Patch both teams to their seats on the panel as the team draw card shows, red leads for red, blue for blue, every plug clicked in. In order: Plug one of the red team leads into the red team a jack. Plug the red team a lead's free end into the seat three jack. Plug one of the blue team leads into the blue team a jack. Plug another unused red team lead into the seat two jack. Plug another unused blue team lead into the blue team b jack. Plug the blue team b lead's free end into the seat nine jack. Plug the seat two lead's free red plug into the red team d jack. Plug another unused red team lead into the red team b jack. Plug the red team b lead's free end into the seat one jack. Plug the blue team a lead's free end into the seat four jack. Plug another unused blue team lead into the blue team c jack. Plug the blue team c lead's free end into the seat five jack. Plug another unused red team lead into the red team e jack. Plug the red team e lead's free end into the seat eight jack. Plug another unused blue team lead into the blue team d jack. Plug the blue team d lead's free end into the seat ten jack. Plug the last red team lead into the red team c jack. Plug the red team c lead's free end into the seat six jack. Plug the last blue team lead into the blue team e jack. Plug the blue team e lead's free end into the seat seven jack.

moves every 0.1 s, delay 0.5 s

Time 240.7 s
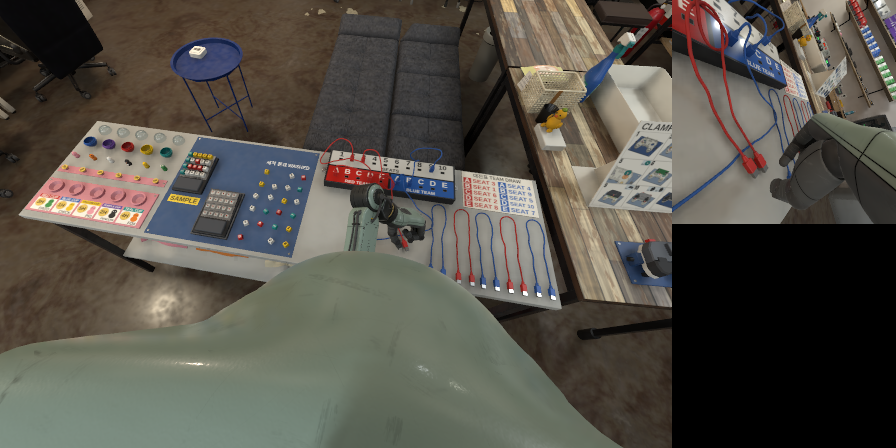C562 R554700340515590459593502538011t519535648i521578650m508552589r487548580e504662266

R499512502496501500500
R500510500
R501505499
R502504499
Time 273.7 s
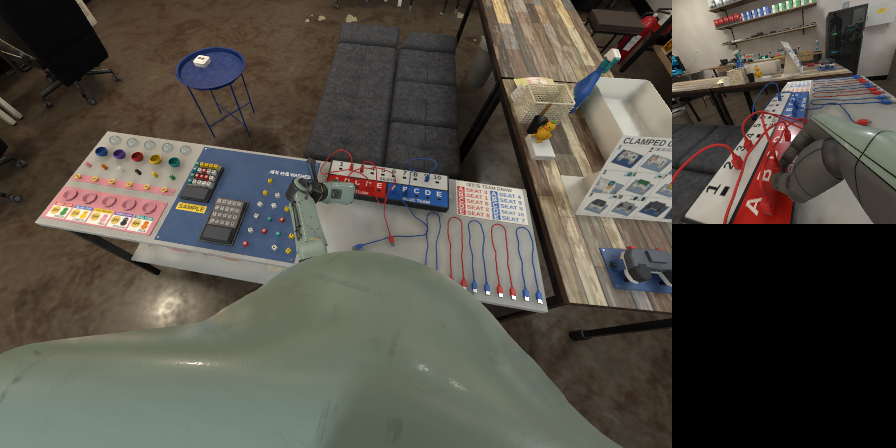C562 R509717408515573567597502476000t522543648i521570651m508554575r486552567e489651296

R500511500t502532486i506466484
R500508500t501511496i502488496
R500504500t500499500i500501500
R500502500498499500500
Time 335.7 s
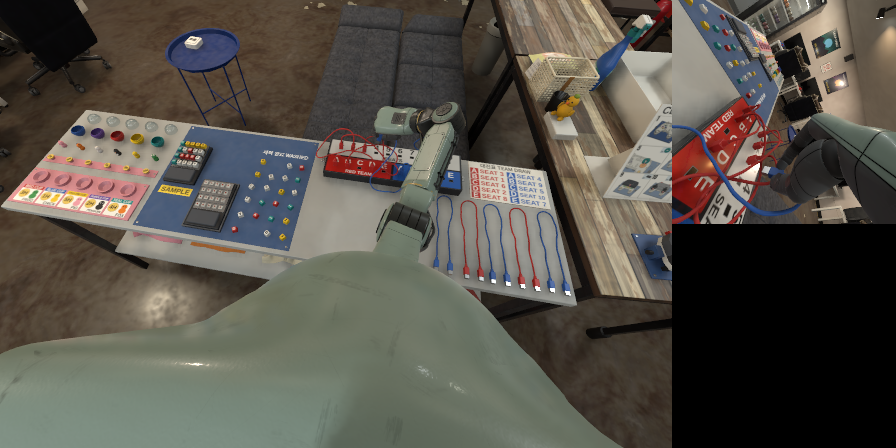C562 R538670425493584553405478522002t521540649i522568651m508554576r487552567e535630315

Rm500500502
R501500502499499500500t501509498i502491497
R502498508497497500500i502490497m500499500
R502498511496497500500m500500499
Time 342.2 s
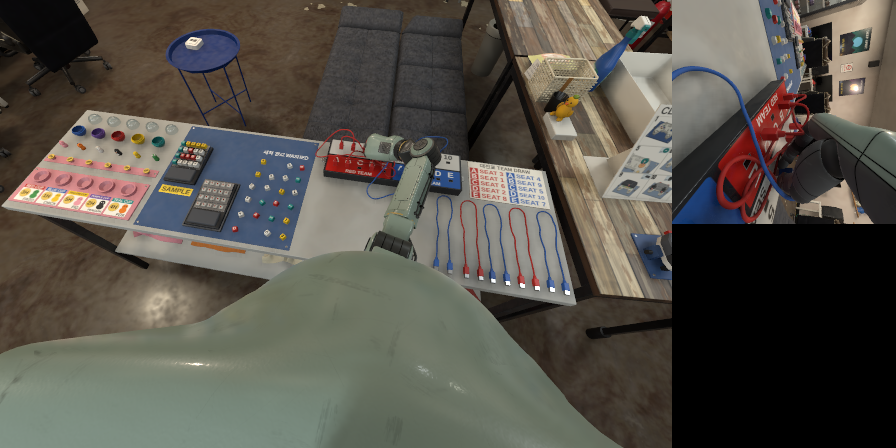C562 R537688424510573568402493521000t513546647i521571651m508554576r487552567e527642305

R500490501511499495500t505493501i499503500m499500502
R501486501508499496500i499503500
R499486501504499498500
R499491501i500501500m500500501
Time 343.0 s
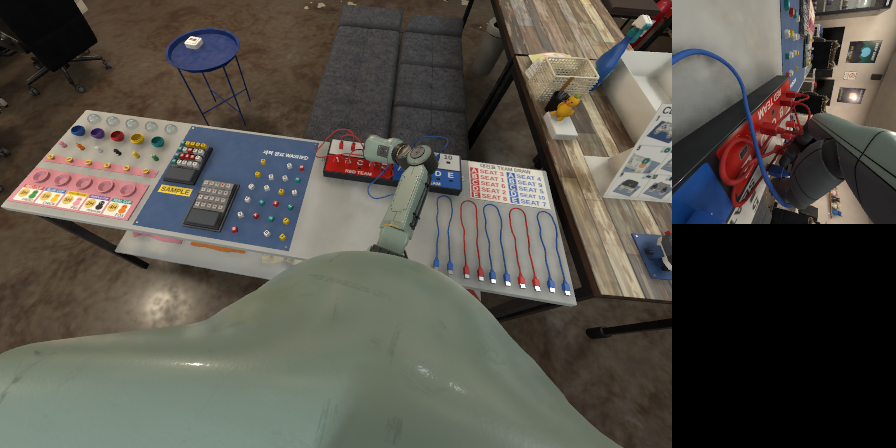C562 R537683424515559580402500519011t522535649i521577650m508553589r487548580e524647298

R501500499
hold
R500500500
Rt500503499i500499500
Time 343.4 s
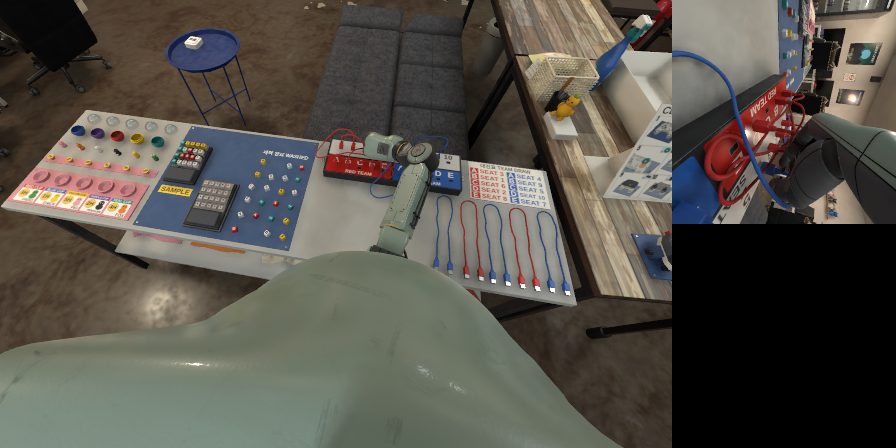C562 R537680425515557580402500518011t521535649i521576650m508553590r487548580e524647298

R500500500t500506500i500496501
hold
Ri501495500
Rt500502499i501496499
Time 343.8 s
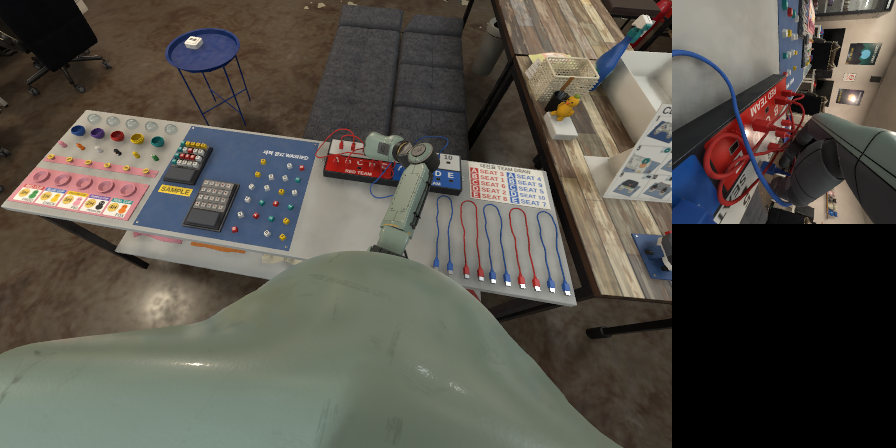C562 R537680425515557580402500518008t520537649i521575650m508553590r487548580e524647298

Rt501511496i502487496m500500498r500500498
Rt500502500i500498500m500500499r500501500
Rt500508498i501492498m500500499r500500499
Rt502521492i504479491m500500497r500501497
R501503500t504533485i507467484m500500496
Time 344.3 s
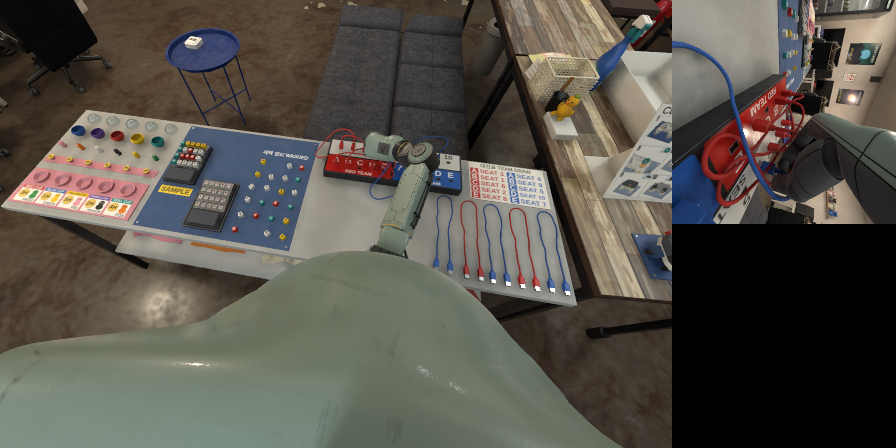C562 R537680425515557580402500518001t520542649i521572651m508553590r487548580e524647298

R501505500t503526489i505474488r500500496
R501507499t502522491i504478490m500500496r500500497
R501510499t502518493i504481492m500500496r500500497
R501512499t502515495i503483494r500500497
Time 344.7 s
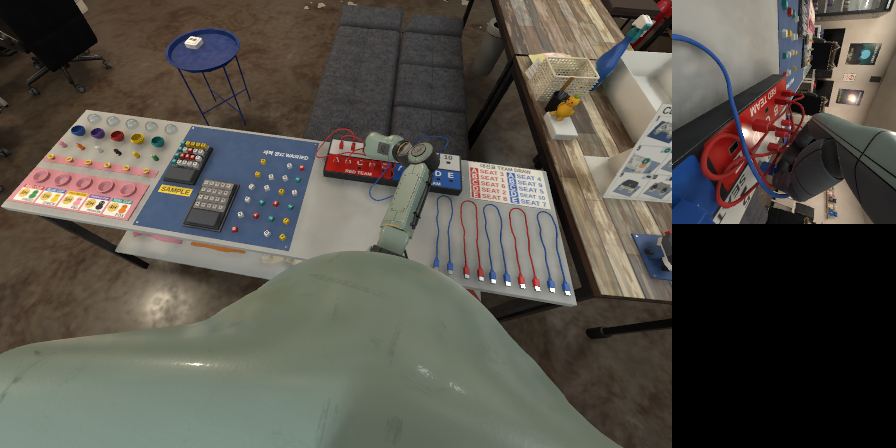C562 R537680425515557580402500518000t520545648i522568650m508553589r487549579e524647298

R502514499t502513496i501485495m500500496r500501497
R502516499t502512496i500486495r500501497
R502516499t503511497i501487496m500500497r500501497
R502513500t503508498i501489497m500500497r500501497
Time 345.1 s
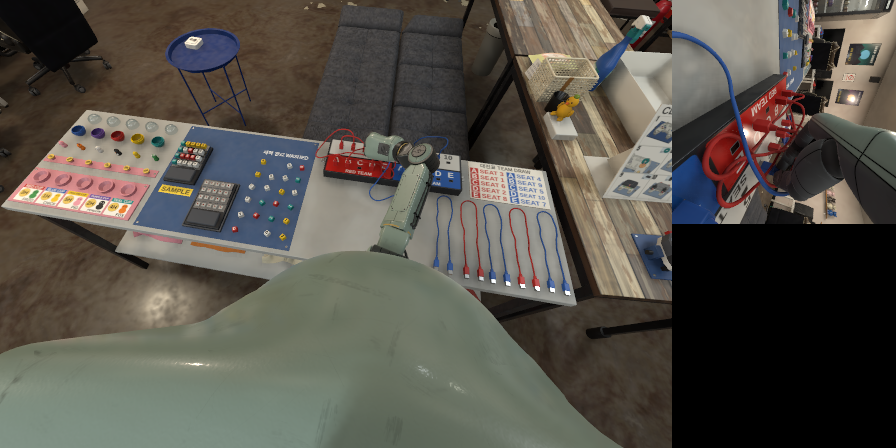C562 R537681425515557581402500518000t520547648i522567650m508553584r487549575e524647298

Rt503505499i501492498m500501497
Rt503503500i501493498m500501499
Rt503502500m500500501r500500501
R502511501i501494499m500500502r500500502
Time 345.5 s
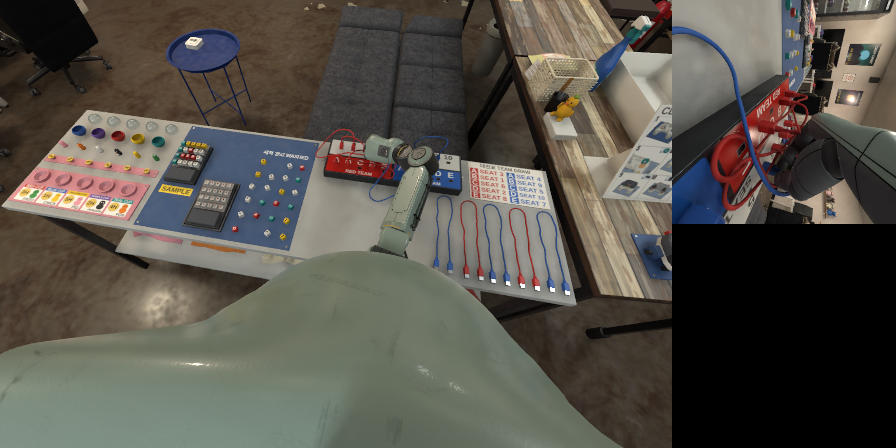C562 R538683425515557581402499518000t517547648i522568650m508553579r487550571e525647298

R501508500t503498500i501498499m500500502r500499504
R501505500t502492500i500504499m500501505r500498507
R501503501t501489500i499507499m500500508r500497508
R500500501t500489500i499508499m500499509r500499507
R500496500t500490501i499506500m500498505
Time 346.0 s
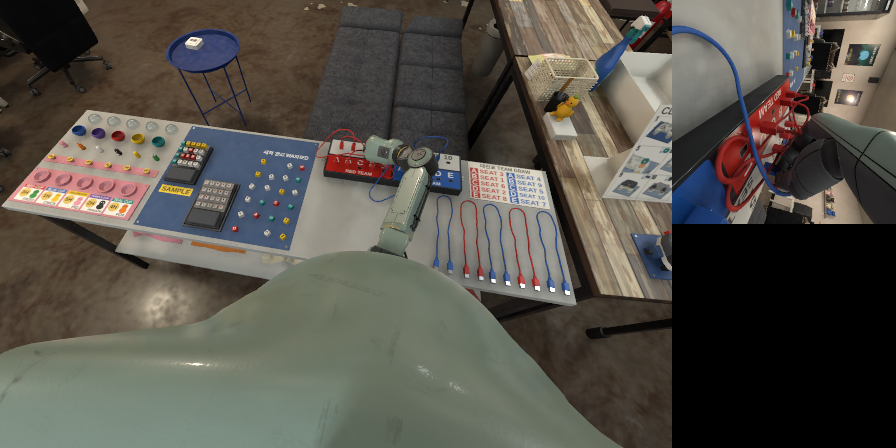C562 R538683425514556581402499518000t517547648i521569651m508554577r487551569e525647298

R499493499t501492501m500499504
R499490495t501493501i500503500r500500501
R499486491i500502500
R498481484t500495501
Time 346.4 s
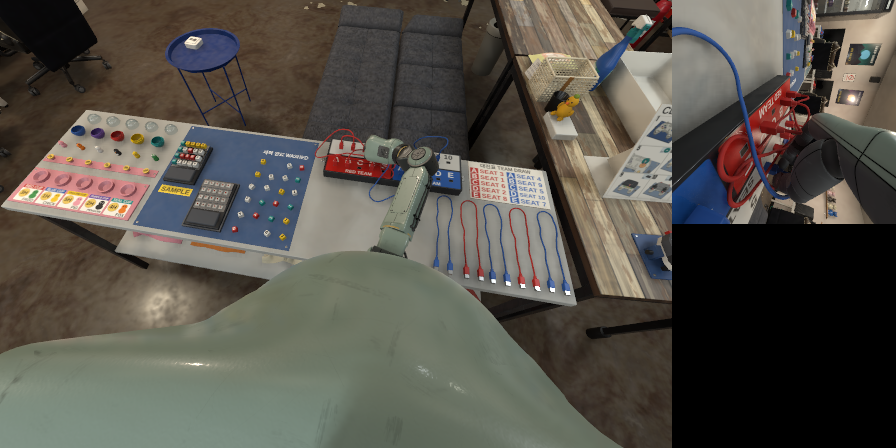C562 R537683424515557581402500518003t519542648i521573650m508554582r487549575e524647298

R497476479t499496501
R496472476t499498500i500499500
R496471476t499500500i500498500
R497474479t500503500
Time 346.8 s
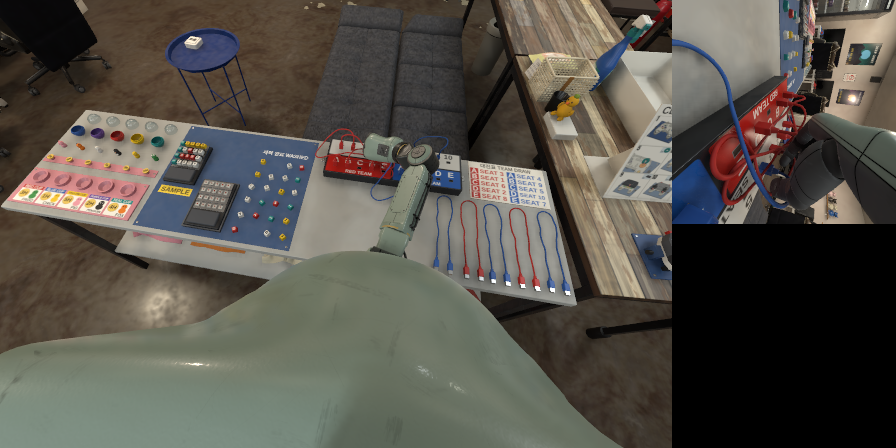C562 R537680424515557580402500518011t520535648i520578650m508552589r487549579e524648297

R498479485t500504500
R499488493
hold
hold
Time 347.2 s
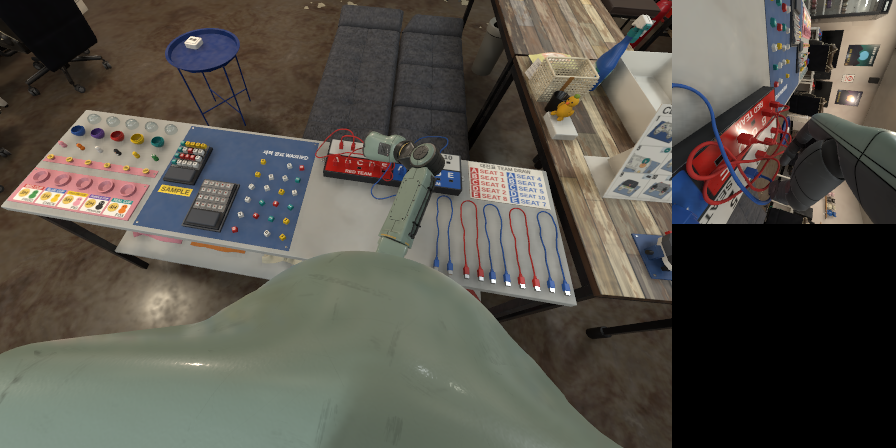C562 R535670415515557581402500518016t520531649i521579650m508552590r487548580e522652290

hold
R499499500
R499495500e499497499
R500489500e500490499
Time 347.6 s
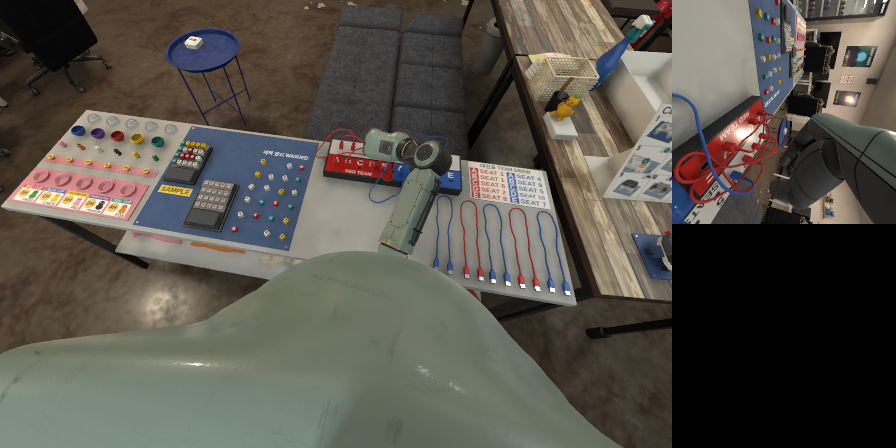C562 R534661408515557580402500518011t520535649i521578650m508552590r487548580e521654287

R500483500e500483499
R500477500e500480500
R500475500e500480501
R500478500e500481500
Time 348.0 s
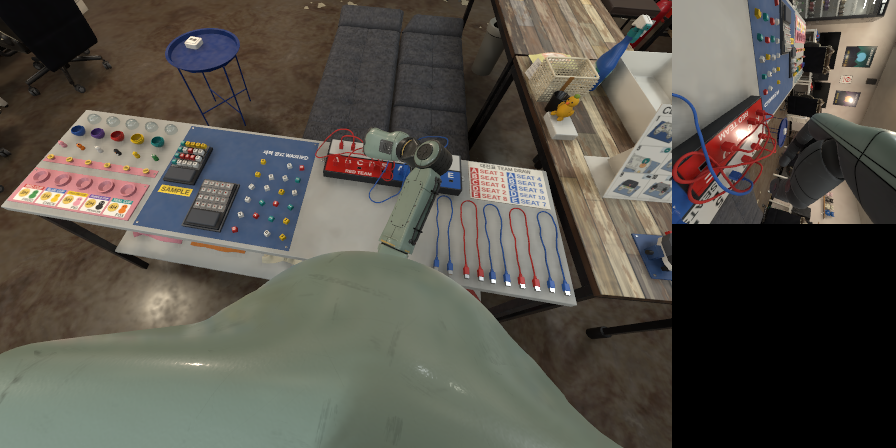C562 R534661408515557580402500518011t520535649i521578650m508552590r487548580e521654287

R500481500e500481499
R500482500e499481499
R500482500e499481498
R500481499e499481499
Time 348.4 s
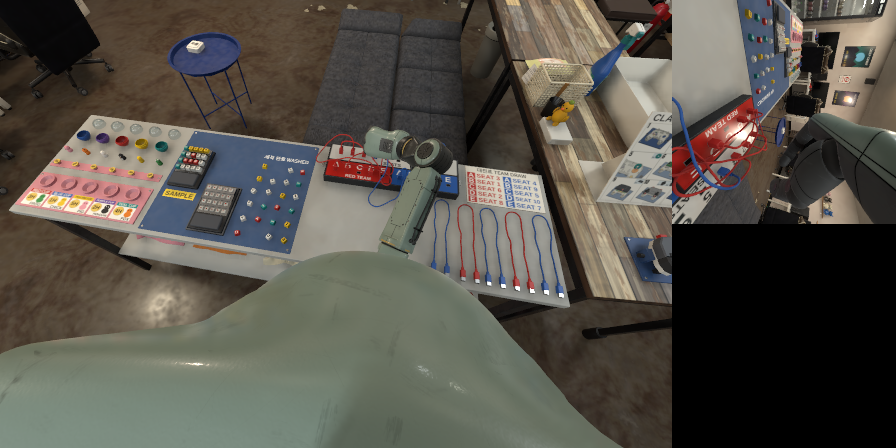C562 R534659408515557581402500518011t520535649i521578650m508552590r487548580e521654287

R500481500e500481499
R500481500e500481499
R500481500e499481499
R500485500e499481498
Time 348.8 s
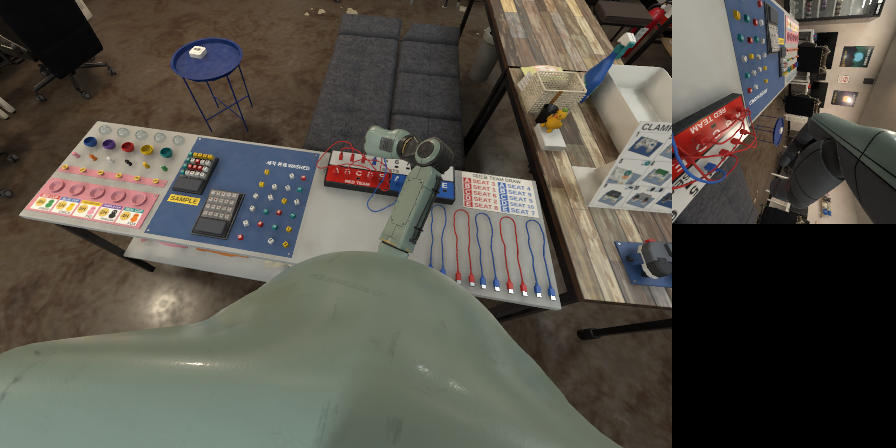C562 R534659408515557580402500518011t520535649i521578650m508552590r487548580e521654288

R500492500e499487497
hold
hold
hold
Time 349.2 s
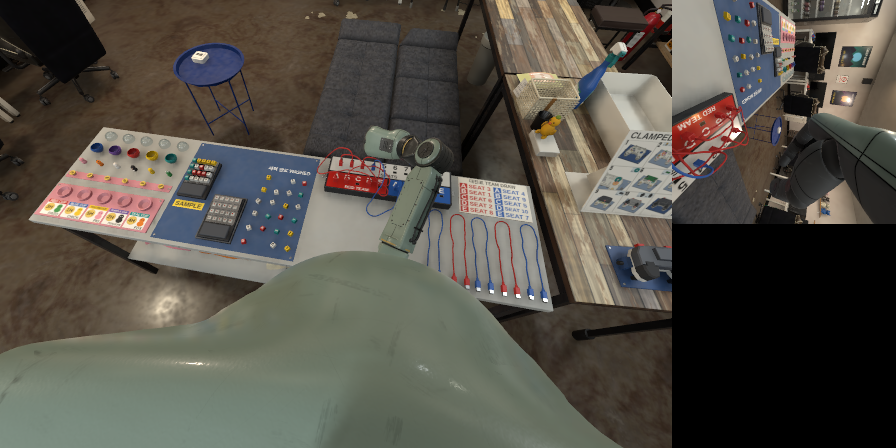C562 R534659408515557581402500518011t520535649i521578650m508552590r487548580e521654288

hold
hold
R505504490501504501500
R510510479501510503500
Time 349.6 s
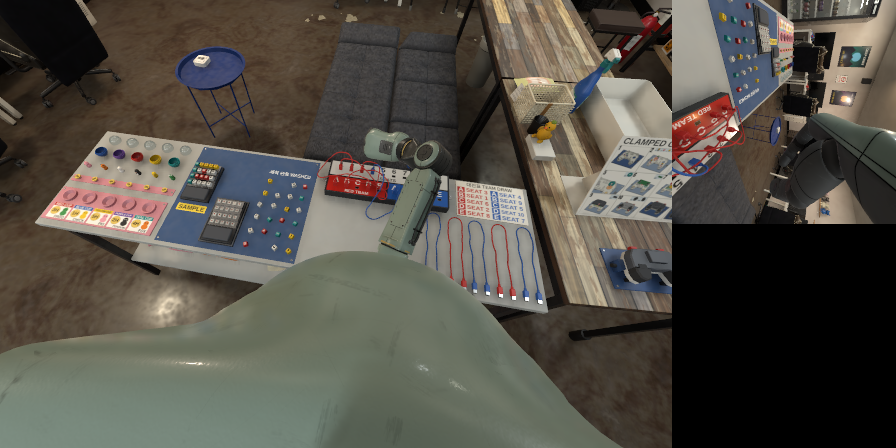C562 R534661408515558580402500518011t520535649i521578650m508552590r487548580e521654287

R513514472501516505500
R515515469501521506500
R515515469501524506500
R514515472501525506500
R513514474501525507500
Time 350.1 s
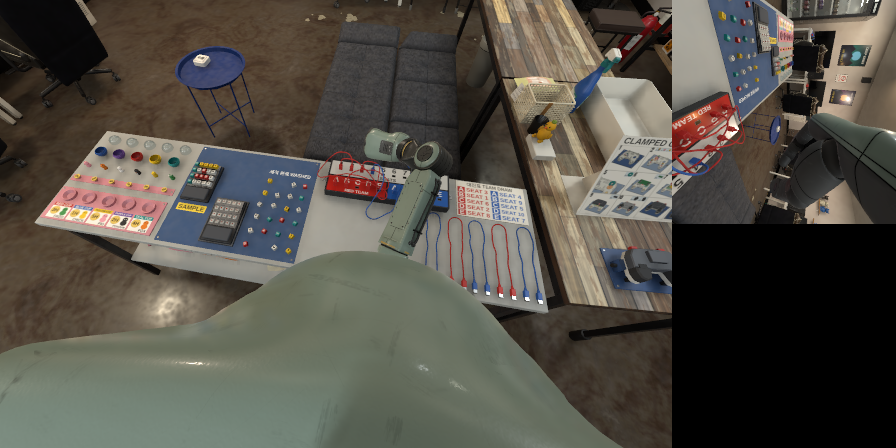C562 R536662405518557580403499523011t520535649i521578650m508552590r487548580e519656281

R512513475501525507500
R511512477502524506500
R511511478502524506500
R510510480501523506500
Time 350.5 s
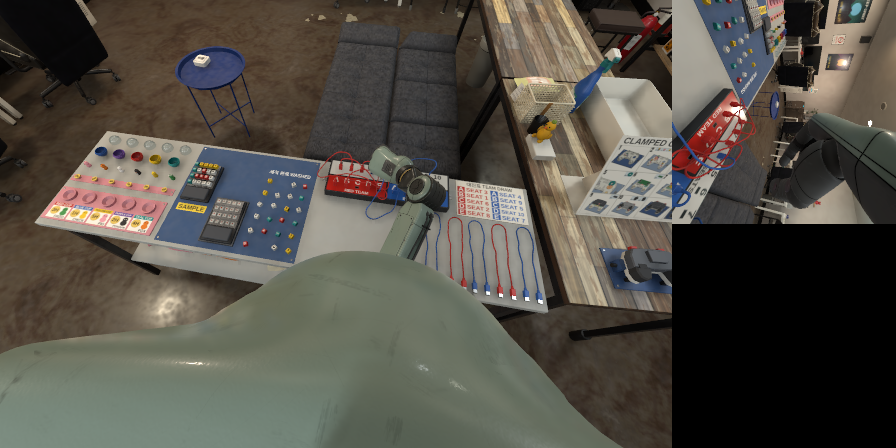C562 R542668393535559573413491549011t520535649i521578650m508552590r487548580e512661267

R510510482501522506500
R510509484501521505500
R509509484501520505500
R509509484500520505500
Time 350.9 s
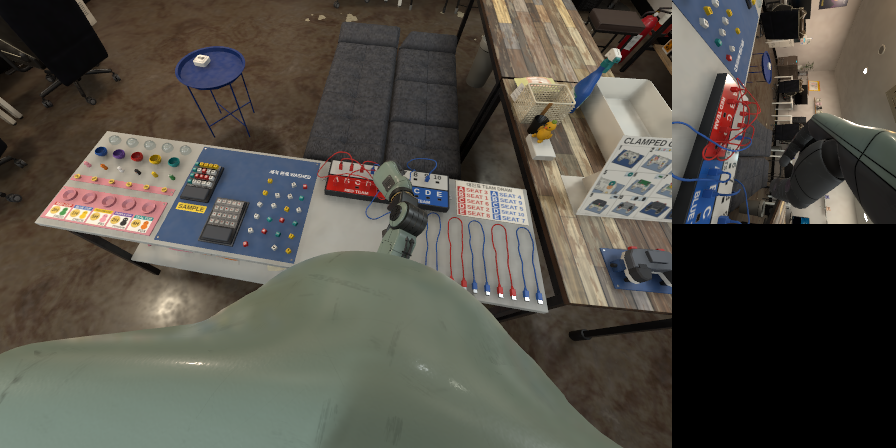C562 R549674381553562558439481577011t520535649i521578650m508552590r487548580e504664252

R510508484500521505500
R511509483501522506500
R512510482501524506500
R513511482500525507500
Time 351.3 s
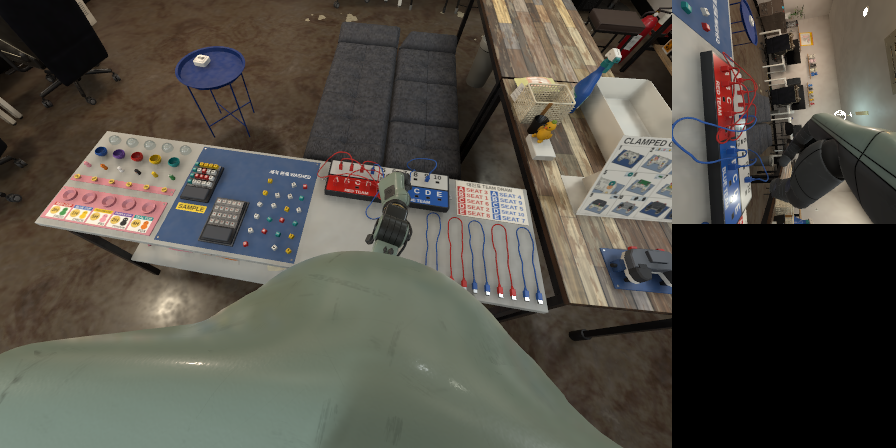C562 R554679372563567539470475592011t520535649i521578650m508552590r487548580e500664244

R513510482501525507500
R513510481501525506500
R513511480500525507500
R514511480500525507500
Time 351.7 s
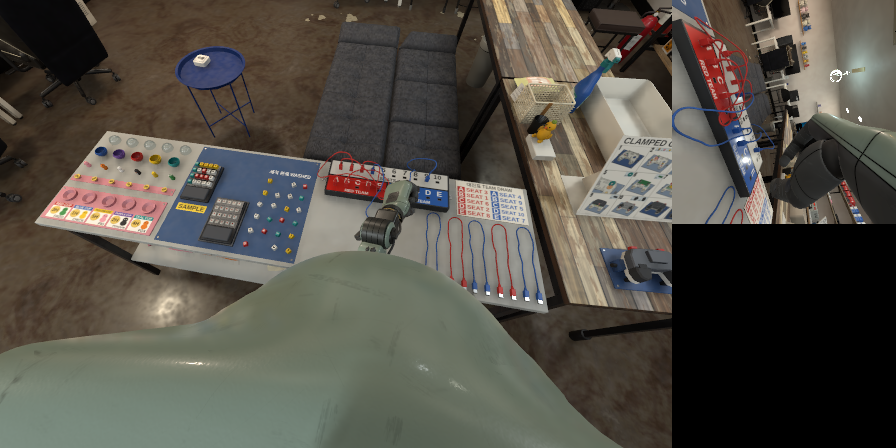C562 R558683363566573519503472596011t520535649i521578650m508552590r487548580e499664241

R514511480500525507500
R514512480500525507500
R515512479500525507500
R516513478500525508500
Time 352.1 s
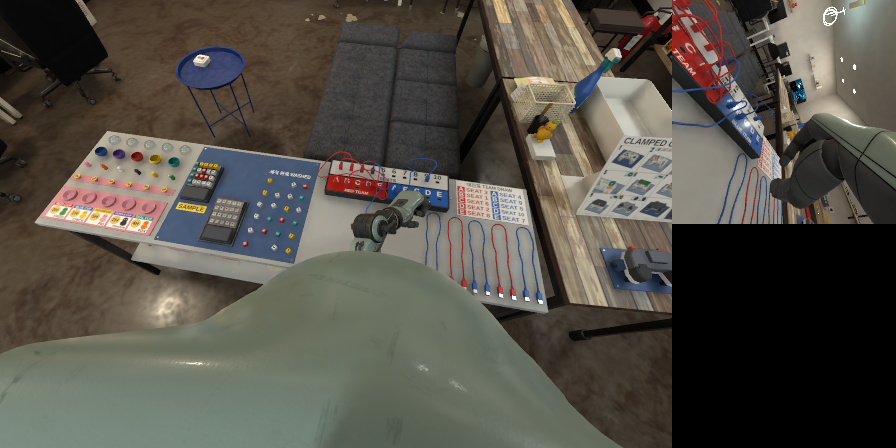C562 R564688354561579497541472587011t520535649i521578650m508552590r487548580e501664245

R516514477500525508500
R517515477500525507500
R517516475500525507500
R517517474500524507500
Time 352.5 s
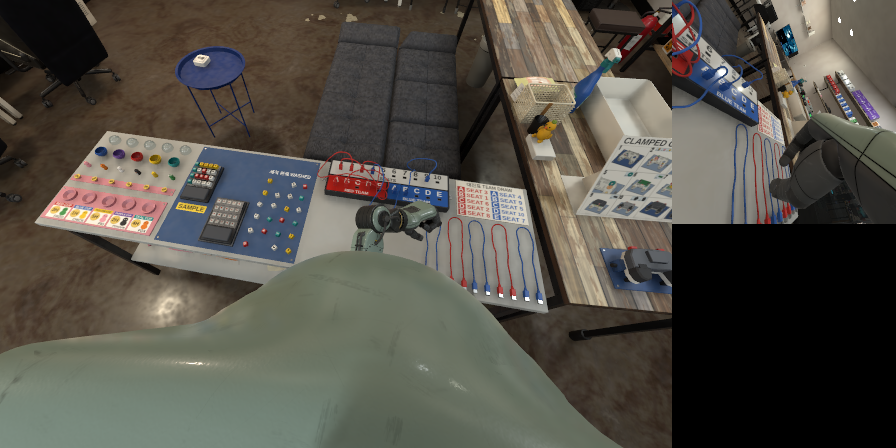C562 R570693344547586478573477565011t520535649i521578650m508552590r487548580e502664251

R518519474500523507500
R517519475500521507500
R515518478501518505500
R511516481500512503500
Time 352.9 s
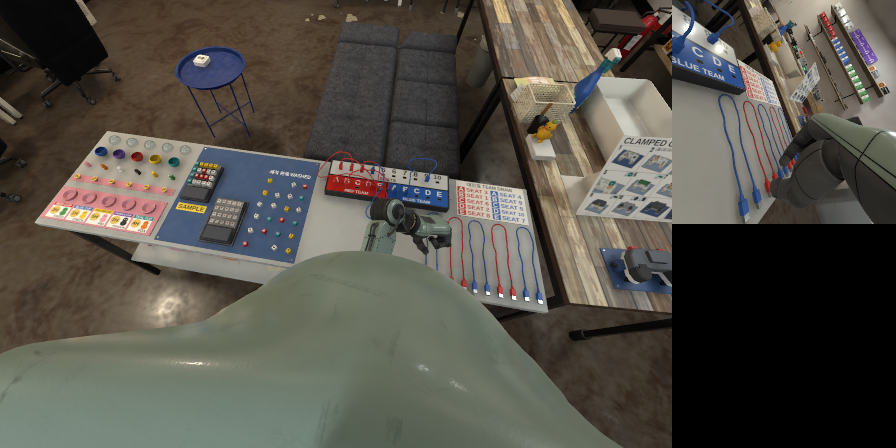C562 R577700331523591464595487527011t520535649i521578650m508552590r487548580e506663261

R509512485500507502500
R505507491
R502502497500501500500
R500500500
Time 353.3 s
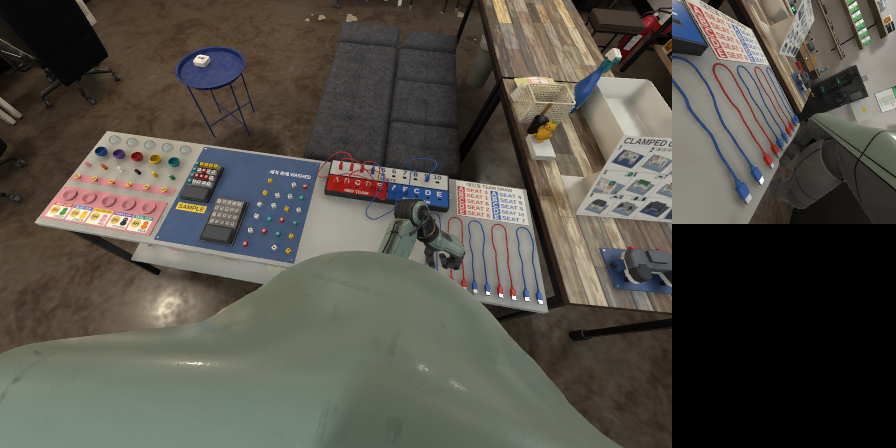C562 R583708321502592461600496497011t520535649i521578650m508552590r487548580e510662264

hold
hold
hold
R501506506493500500500
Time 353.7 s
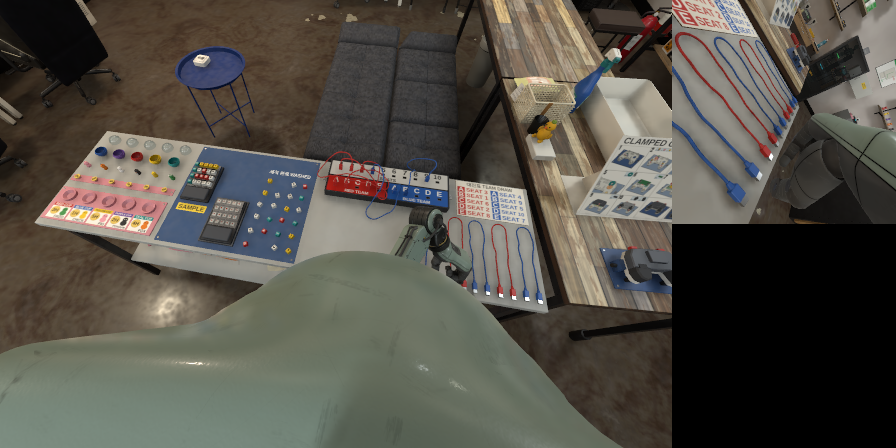C562 R586713314494592462599500484011t520535649i521578650m508552590r487548580e512662265

R502511513485501501500
R502512514483501501500
R501511511485501501500
R500510508486501501500
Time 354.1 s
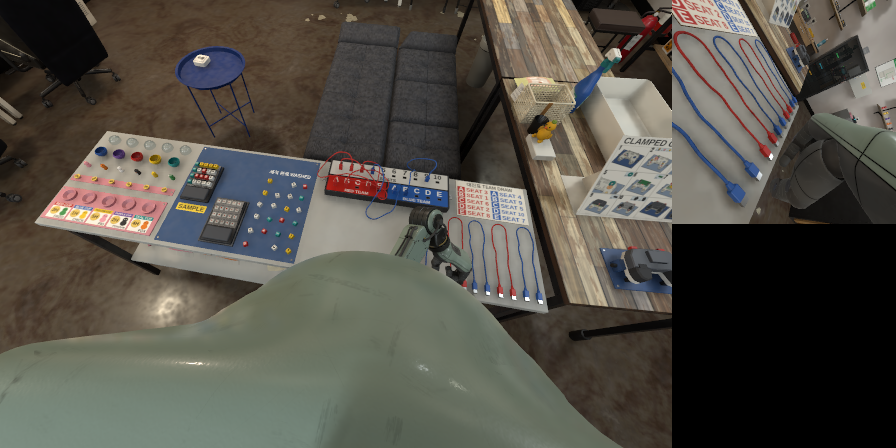C562 R586714314494592462599500483011t520535649i521578650m508552590r487548580e513662265

R500510506487500501500
R501510505489500500500
R501511504491501500500
R500512502494501501500
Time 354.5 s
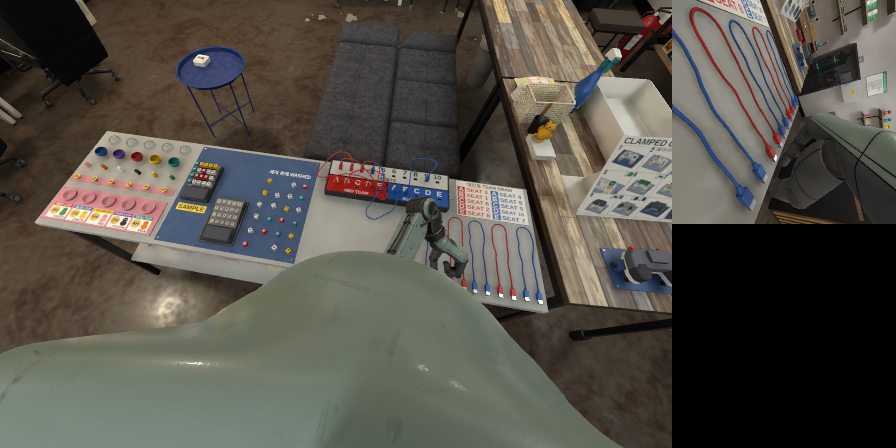C562 R587718318492582444598498482011t520535649i521578650m508552590r487548580e518658275

R499511500
R499510500500500500500
R500507499
hold
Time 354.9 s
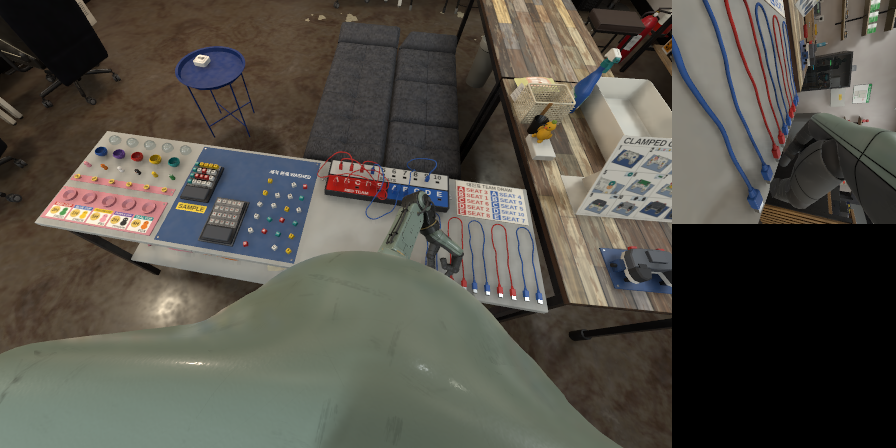C562 R587722320491570429598495482011t520535649i521578650m508552590r487548580e524652290

R500501500
hold
hold
Rt501504500i500497500
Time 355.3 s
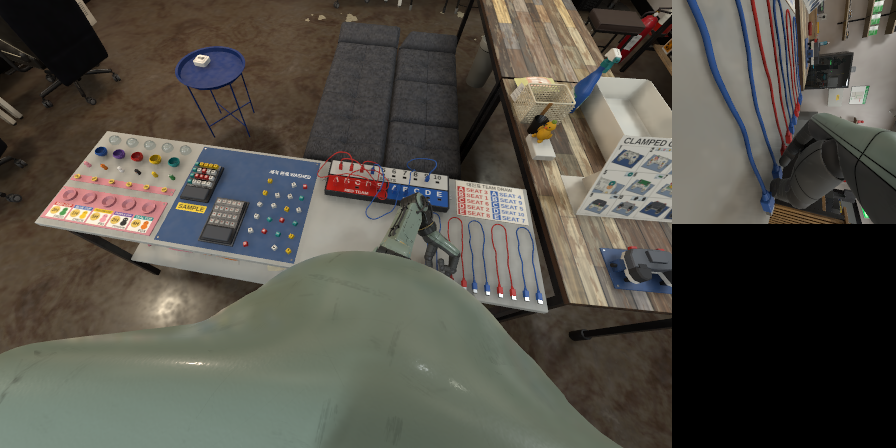C562 R587726320490567426598495482011t519535649i521578650m508552590r487548580e527647298

Rt501505500i500496500
Ri500496500
Rt501505500i500496500
Rt501505500i500496500
Rt501505500i500496500
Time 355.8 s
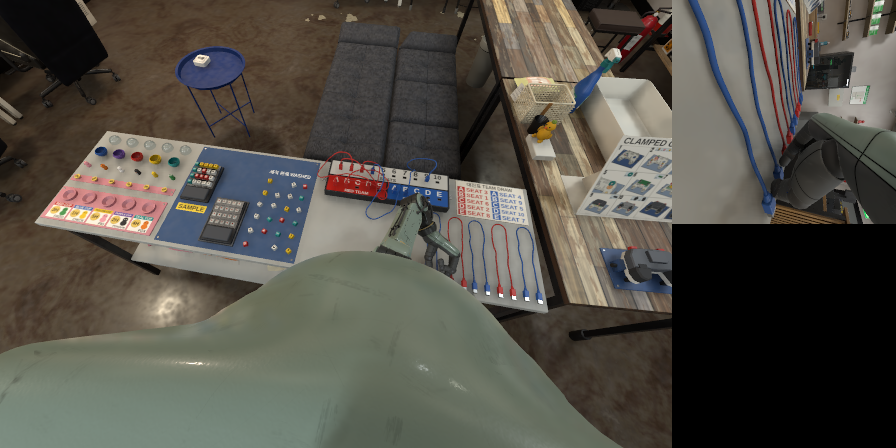C562 R587726320490567426598495482011t518535649i521578650m508552590r487548580e527647297

Rt501501500
Rt502505498i501496498m500500499r500500499
Rt502510497i501491497m500500496r500500497
Rr500500496
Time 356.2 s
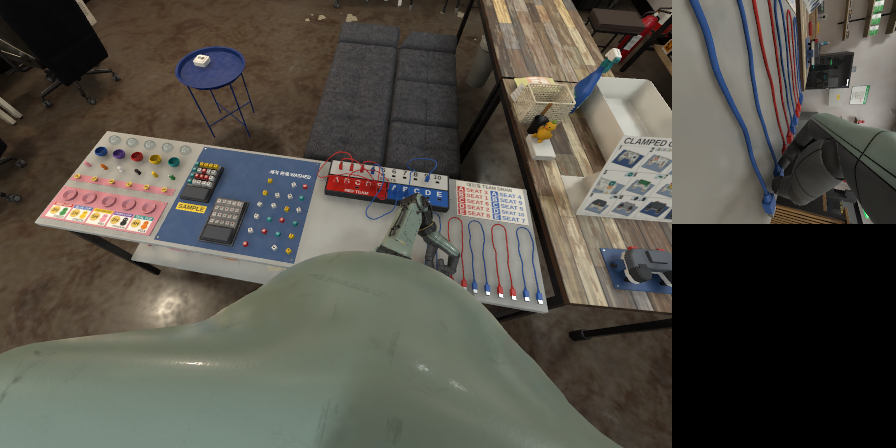C562 R587727320490567426598495482004t518540649i521573650m508552590r487548580e527647297

Rt502506498i501495498m500500496
Rm500500496r500500497
Rt501506498m500500496r500500497
Ri501495499m500500496r500500497
Rm500500496r500500497
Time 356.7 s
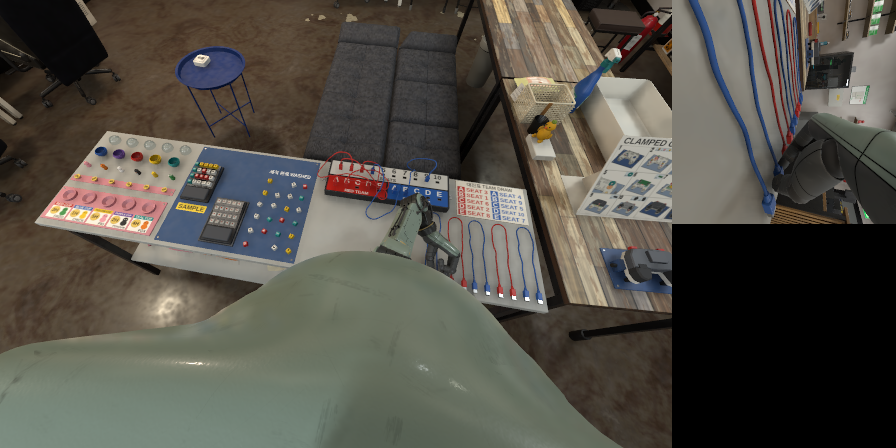C562 R587727320490567426598495482001t518542649i521571650m508553588r487548579e527647297

hold
Rt501507498i501493498m500501497r500501497
R500494500t501508498i501492498m500501497
R500486500r500501498
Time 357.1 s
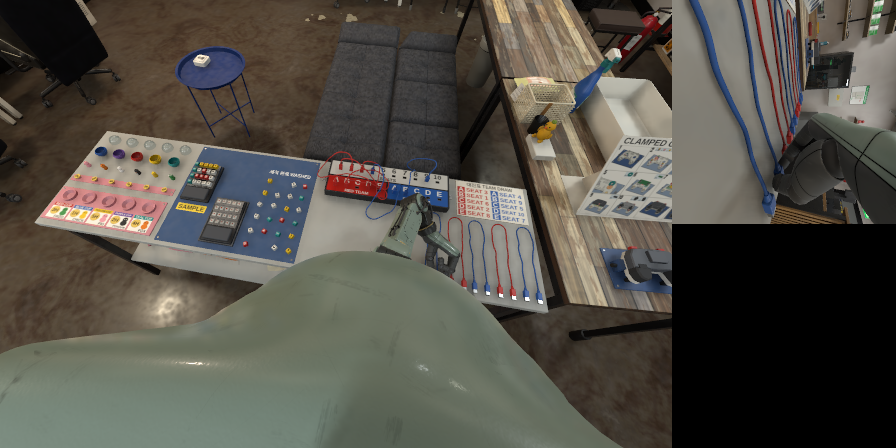C562 R587727320490567426598495482001t519542648i521571649m508553583r487548574e527647297

R500478501502500500500m500500498r500501498
R500473502505501500500
R500470507507502500500t502510497i501490497r500502498
R499467519512503499500t502512496i502488496
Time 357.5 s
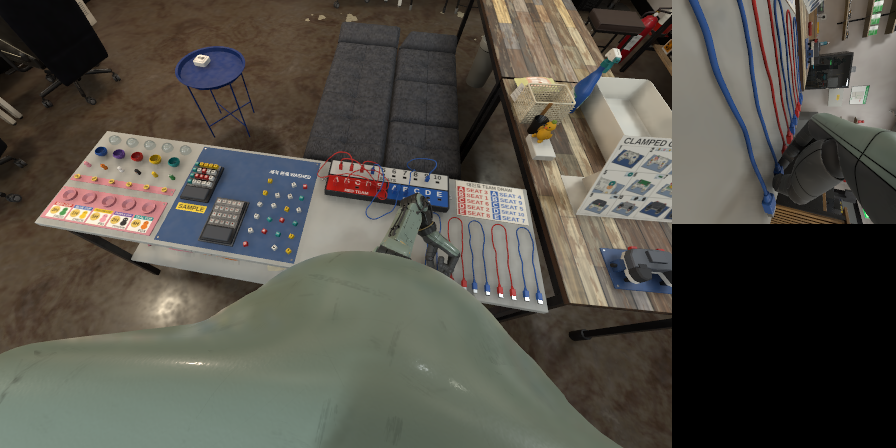C562 R587726320490567426598495482001t519542648i522571650m508553579r487549571e527647296

R497467531517503499500t502514495i502486495
R497471540520504499500t503516495i503485495
R497477544521505499500t503518494i503483493
R496482545523505499500t502514496i502486495
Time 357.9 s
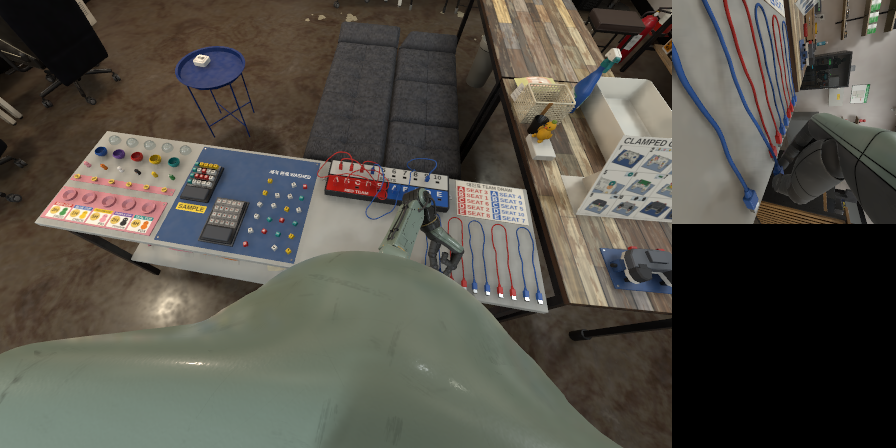C562 R587718321490570429598495481001t518542648i522571650m508554576r487550569e524651291

R496486544523505499500i501487495
R496488544523505499500t502516495i502485495
R496491545524505499500t503518494i503483494
R496495547524505499500
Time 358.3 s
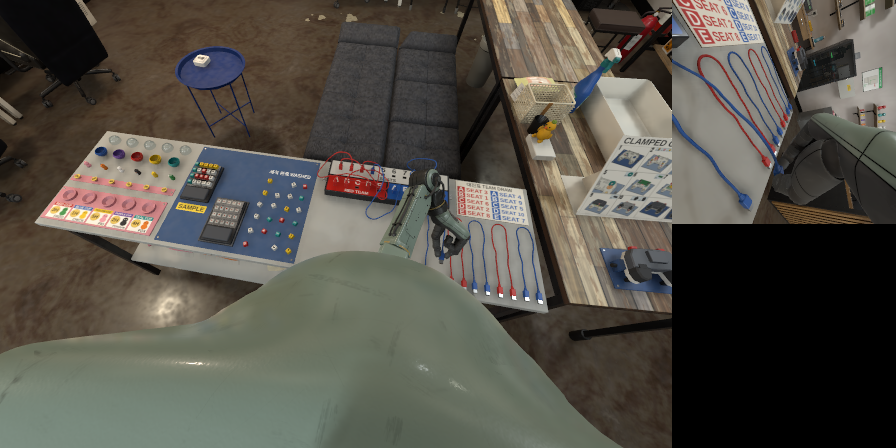C562 R586704334488585449597499476000t519543648i522570650m508554576r487552567e523651291

R496498547522505499500
R496501544520504499500
R496504540518504500500
R497506535514503500500
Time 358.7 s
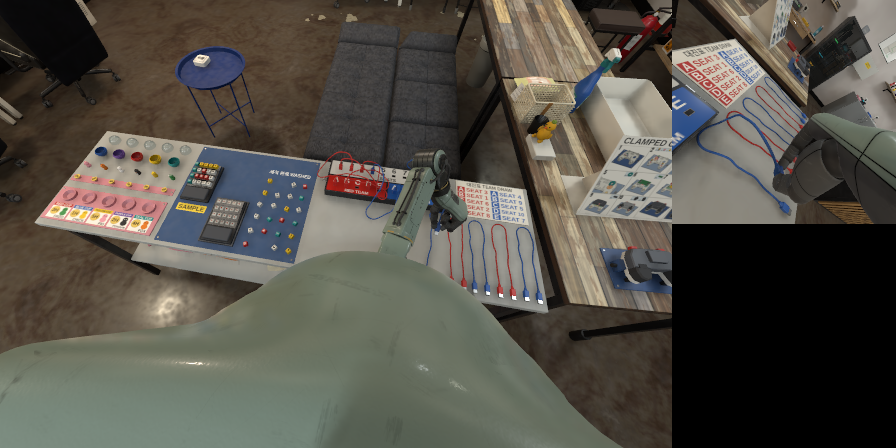C562 R584698356487598483595507469000t518543648i521570650m508554576r487552567e524649294

R498508528510502499500
R498513517507501499500
R499514507
R500509502502500500500
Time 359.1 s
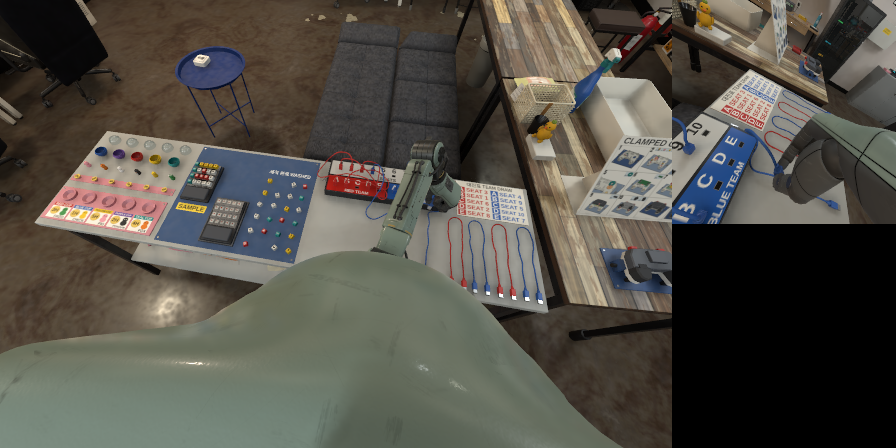C562 R583697378489598517593516466000t518543648i522570650m508554576r487552567e524648297

hold
Rt503511497i502489497m500501499
Rt502507498i501493498
hold
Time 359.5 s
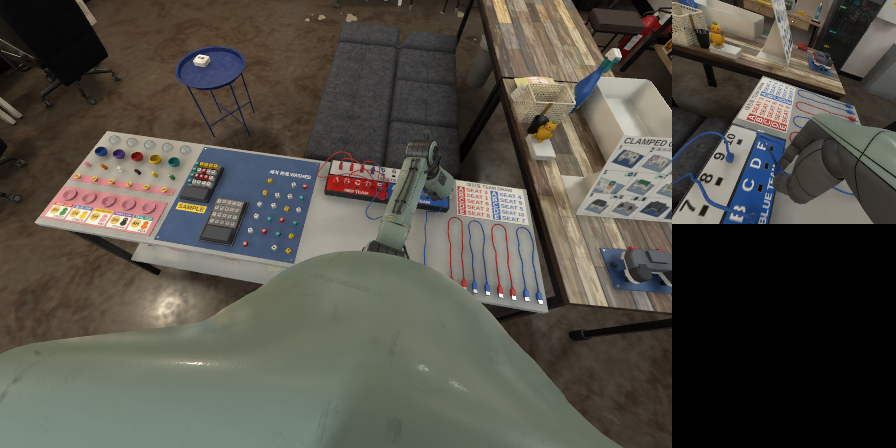C562 R582701391490594533592522466000t518543648i522570650m508554576r487552567e524646300

hold
hold
hold
hold
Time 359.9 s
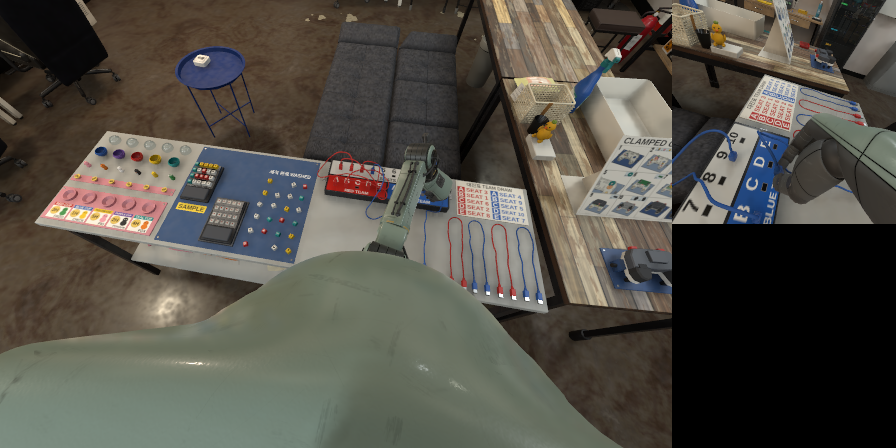C562 R582702392490593535592522466000t518543648i522570650m508554576r487552567e524646300

R498506505500500499500
R496513510
R496516511500500499500
R496515510t502508498i501492497
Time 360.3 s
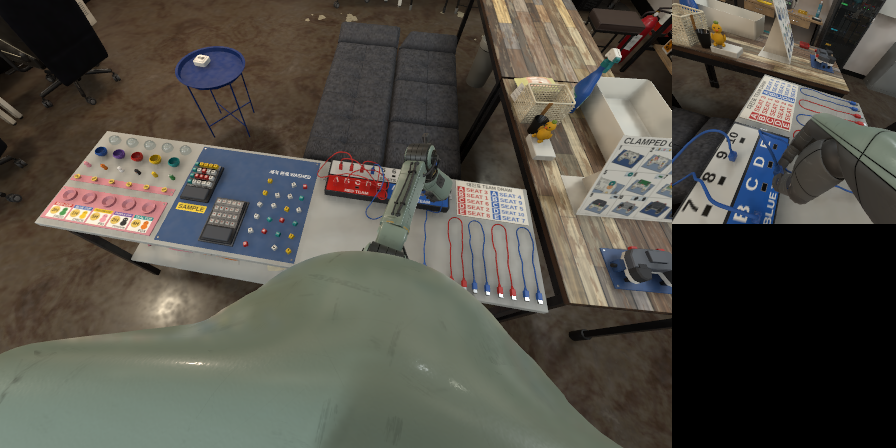C562 R582703392490593535592522466002t519542648i522571650m508555575r487552567e524646300

R497514507t502510497i501490496
R499511504t502508498i501492497
R500507502i501493498
R500505501
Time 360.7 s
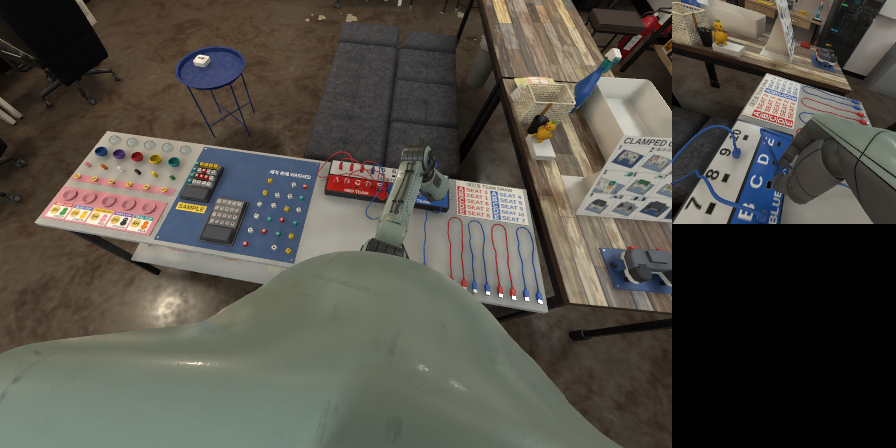C562 R581706395491593534592521466002t519542648i522571650m508555575r487552567e524645301

R501504501t501508498
R503502502
R503502501501500499500
R502501501502500497500
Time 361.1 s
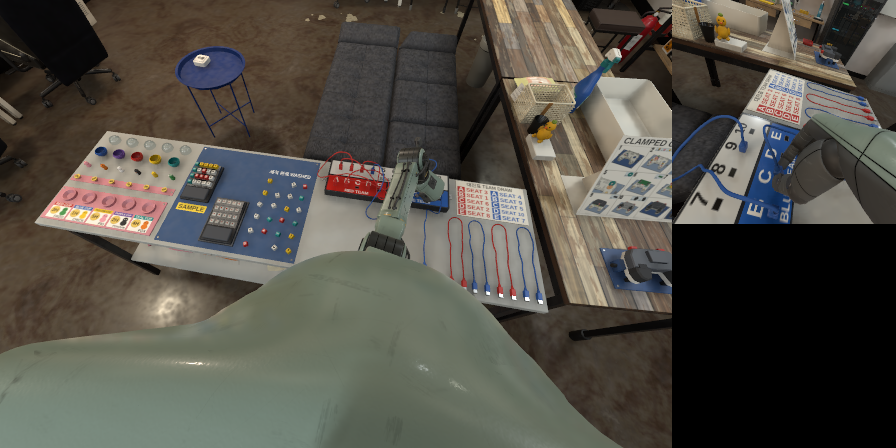C562 R580712398491594534592521466002t519542648i521571649m508555575r487552567e524643305

R499501499504501491500i501492498
R495502497507502486500i501493498
R493503495510504485500i501492498
R493504494512505486500t500510497i502490497
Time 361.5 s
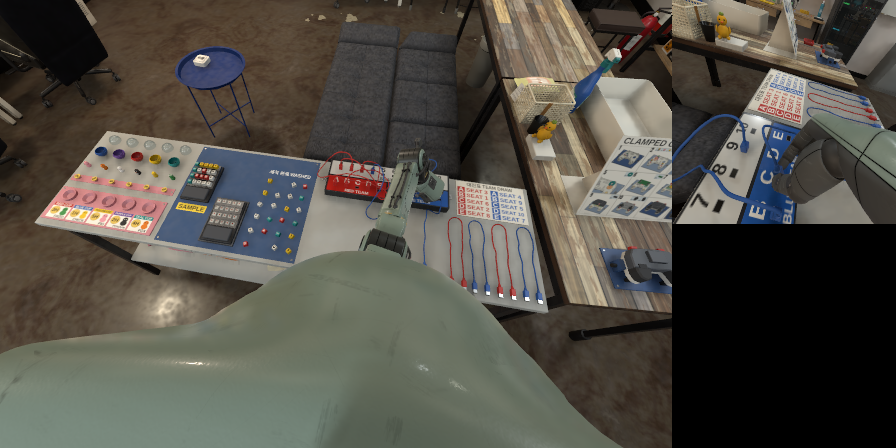C562 R581713398492593535592521467002t519542649i521571650m508555575r487552567e524642306

R494506493513503490500t500512496i502488496
R495507493513500494500t500514496i502487496
R498509493513494497500t500515495i502485494
R499509493511488499500t500516495i503483494
